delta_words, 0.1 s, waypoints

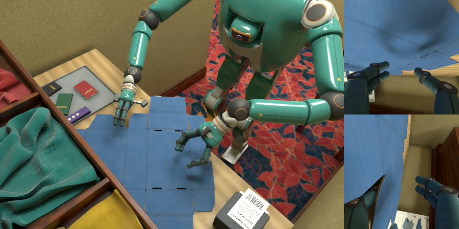R -173 843 626, -15 18 -97, 16 -97 -20, 58, tips 0 -38 145, 12 37 146, -12 37 146. L 66 832 501, -68 66 -32, 45 3 -89, 52, tips 0 35 145, 12 -34 146, -12 -34 146. Base. Camera 1669, 2 77 63, 100 -2 0

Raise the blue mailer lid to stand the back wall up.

R right 0 open 1t500500501i500500500m500500500 L left 2 down 59 near 3 tipnear 2 cw 1 close 1t500499500i500500500m500500500 B500500500
